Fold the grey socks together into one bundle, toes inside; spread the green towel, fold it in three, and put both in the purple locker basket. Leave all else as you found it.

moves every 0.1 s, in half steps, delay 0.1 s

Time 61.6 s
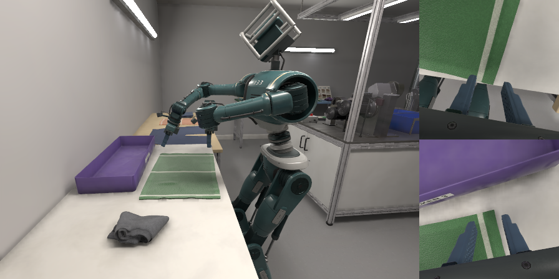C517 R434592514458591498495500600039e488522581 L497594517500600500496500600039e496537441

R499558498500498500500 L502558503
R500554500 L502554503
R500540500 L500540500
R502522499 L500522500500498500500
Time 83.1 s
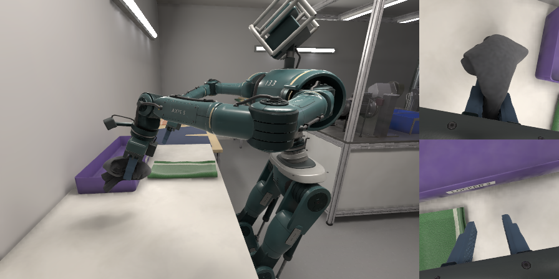C517 R439581496458591494487500599040e500517563 L438570383460592502490494599015e524522342

L435494585511498512500
L435496585511498512500
L435496585512496514500e453506566
L435494585512496514500e458500567
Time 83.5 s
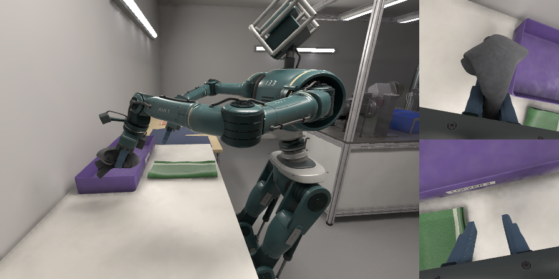C517 R439581496458591494487500599040e500517563 L424569402453588508489485598015e512525355

L433494584511498512500
L433496584511498512500
L435500583511496512500
L442512575511496512500
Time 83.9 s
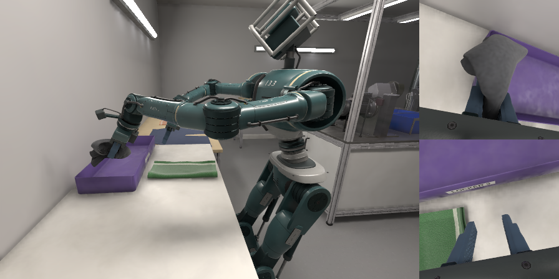C517 R439581496458591494487500599040e500517563 L408568422444582514489476596015e501526377

L452530564509498510500
L464550543506498508500
L476562526503498505500
L489570512
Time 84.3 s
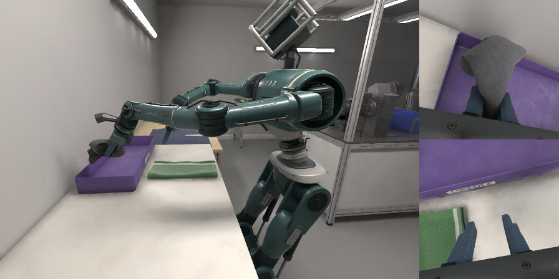C517 R439581496458591494487500599040e500517563 L398576434439578517488470595015e499531392

L496572505501500502500
L497572502
L498570504
L499558503
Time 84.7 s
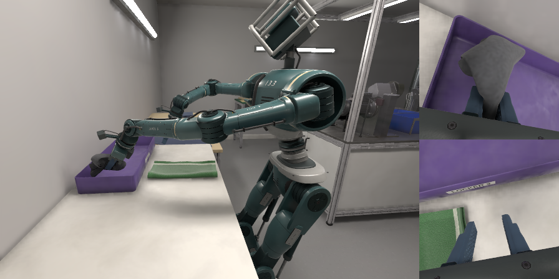C517 R439581496458591494487500599040e500517563 L397592436439577517489470595015e500538399

L500542500500500500540
L500522500501500502540
L500508500502500499540
L499500498502500499540
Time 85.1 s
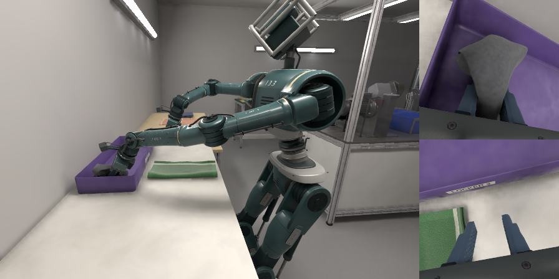C517 R439581496458591494487500599040e500517563 L397599436439577518489469595036e500541403

L498498501500500500540
L500500500500500500540
L500500500500500500534
hold
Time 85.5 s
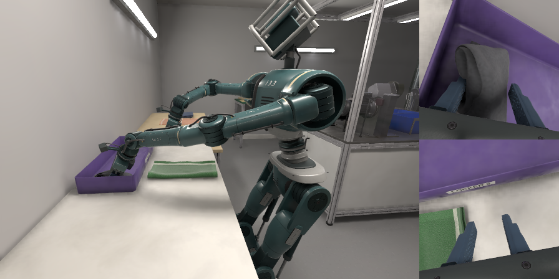C517 R439581496458591494487500599040e500517563 L397599436439577518489469595072e500541403

hold
hold
L502498499
L502480499
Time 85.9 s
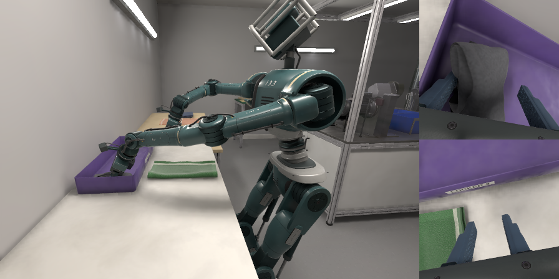C517 R439581496458591494487500599040e500517563 L397599436439577518489469595092e500541403

L502458499e494478466
L506432501
L512416504499500498462
L533416514497502492500
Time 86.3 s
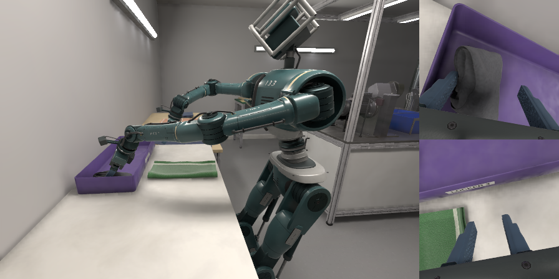C517 R439581496458591494487500599040e500517563 L398588436439577518489469595092e499535394

L558428526493502486500
L582458536489502476500
L598484542485504471500e498470489
L605500545484504470500e499476498
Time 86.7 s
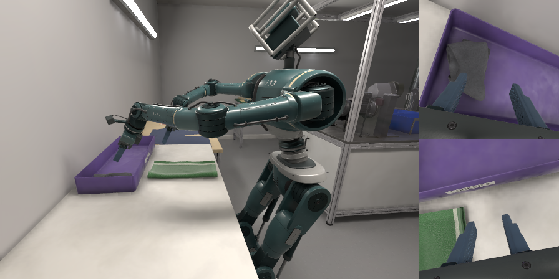C517 R439581496458591494487500599040e500517563 L412576442449585513487477596057e499527387

L608504545484504470500e497484509
L610506549485504467500e498490518
R499500498500500500514 L609504547486504468500e495494525
R498502494 L607506548487504470500e496494527
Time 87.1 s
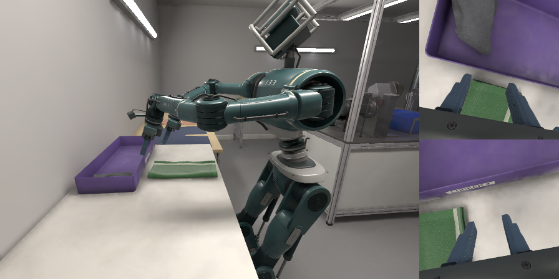C517 R439581496458591494487500599040e500517563 L435576452469595504486491599054e498525390

R498504487500502500500 L607510548489504473500
R498508475 L606518546493506478500
R496510466500504500500 L605524545498506482500
R493510461 L602526544501504487500
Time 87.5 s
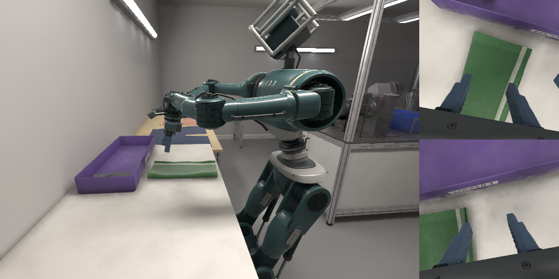C517 R438582492458591495488500599054e497518559 L457579461485599498489500599054e498527394

R492512460501504502500 L602526544502504489500e502520513
R494512458500506500500 L602526544499504488500e502518521
R496514459500506500500 L601526543499506488500e502522525
R490506453 L607524558502510489500e503524537
